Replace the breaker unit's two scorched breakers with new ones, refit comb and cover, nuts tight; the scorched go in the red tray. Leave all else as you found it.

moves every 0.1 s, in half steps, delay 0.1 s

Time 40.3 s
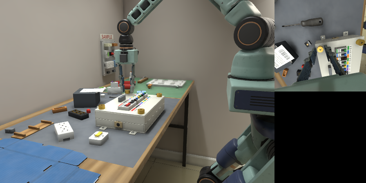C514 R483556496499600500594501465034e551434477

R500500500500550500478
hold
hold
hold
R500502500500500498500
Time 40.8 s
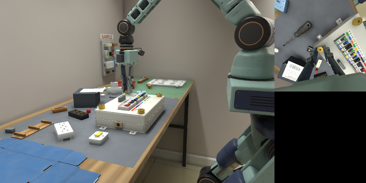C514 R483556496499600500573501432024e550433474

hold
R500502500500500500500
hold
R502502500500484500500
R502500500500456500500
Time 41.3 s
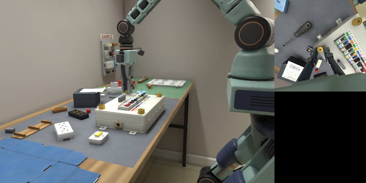C514 R483556496500600500573500431023e549433474

R500500500500428500500
R500500500500408500500
R500500500500398500500
R500500500500394502500
R500500500500394502500
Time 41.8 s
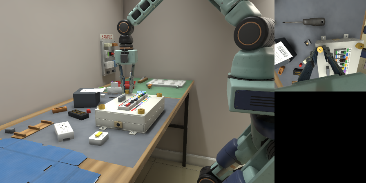C514 R483556496500600500599500484023e552435479

R500500500500396500500
R500500500500396500500
R500500500500392500500
R500500500500404502500
R498500500500424502500
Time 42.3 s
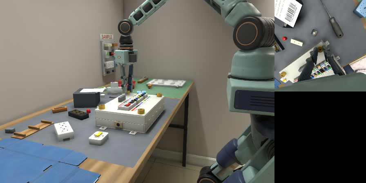C514 R484556497500600500559500581023e557439488

R500498500500450500500
R498494500500478500500
R500492498
R500492498
hold
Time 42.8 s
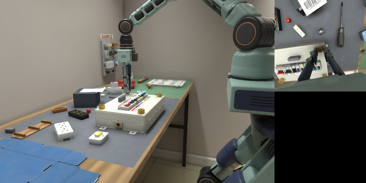C514 R484555497500600501523499597023e559441491

R498498500
hold
hold
R500494500
R500490500500504500500
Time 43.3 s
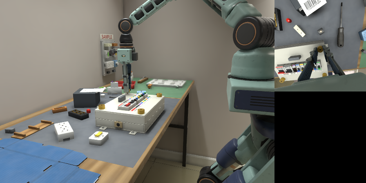C514 R484555497500600501523499597023e559440491

R504482501500520500500
R511478504500540500500
R520480509498568500500
R528486514498590498500
R533492515500600498500
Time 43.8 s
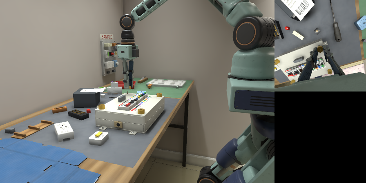C514 R485550497499600501544500590023e561436487

R537496515500606498500e510472474
R539498516500608498500e510474476
R542500520500610498500e508476474
R539502518500610498500
R539502516500608498500
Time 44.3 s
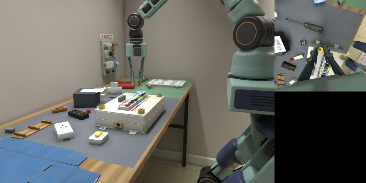C514 R496549502500600500600500504023e564429480

R537508515502610498500
R532516513502610498500
R526524512500608498500
R526530512500610500500
R524532510502608500500
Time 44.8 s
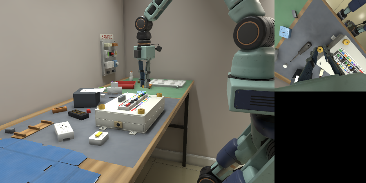C514 R505553506500600500554500416023e562425474

R524534508502608500500
R520538509500596500500
R517542507500580500500
R513548504500556498500
R506552501500532498500
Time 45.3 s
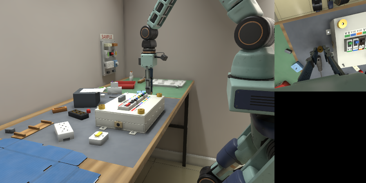C514 R510562508500600500472500404023e556427472

R502548502500514500500
R500538502
R500522500
R500510500
R500504500
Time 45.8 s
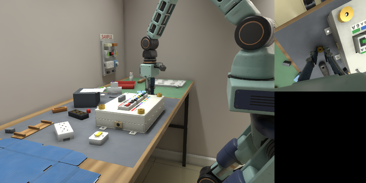C514 R511574509501600500452500412023e550433476

R500502500500500500513
hold
hold
hold
hold
